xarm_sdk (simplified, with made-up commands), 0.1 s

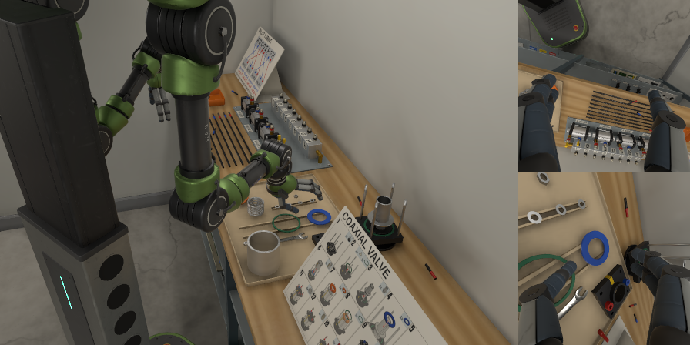R 502 -237 945, 58 -44 -69, 37 -61 70, 79, tips 0 -49 146, 12 47 147, -12 47 147. L 414 321 1137, 0 0 -100, 42 91 0, 126, tips 0 75 145, 12 -74 147, -12 -74 147. Base. Camera -461 -785 1780, 66 51 -55, 61 -79 1
right.set_servo_cartesian([502.0, -237.5, 945.3, 134.8, -10.9, 42.3])
right.set_gripper_position(533)
right.move_thumb(0.0, -48.8, 146.0)
right.move_index(11.5, 47.4, 147.5)
right.move_middle(-11.5, 47.3, 147.1)
left.set_servo_cartesian([413.7, 320.5, 1136.9, -180.0, 0.1, 155.0])
left.set_gripper_position(850)
left.move_thumb(0.0, 75.2, 145.4)
left.move_index(11.5, -74.1, 146.5)
left.move_middle(-11.5, -74.1, 146.5)
base.move(0.0, 0.0, 0.0)

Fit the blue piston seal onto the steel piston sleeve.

right.set_servo_cartesian([515.2, -246.1, 954.8, 152.8, -17.0, 23.7])
right.set_gripper_position(604)
right.move_thumb(0.0, -53.8, 145.8)
right.move_index(11.5, 53.0, 147.1)
right.move_middle(-11.5, 53.0, 146.8)
left.set_servo_cartesian([413.9, 320.3, 1136.9, -180.0, 0.1, 155.0])
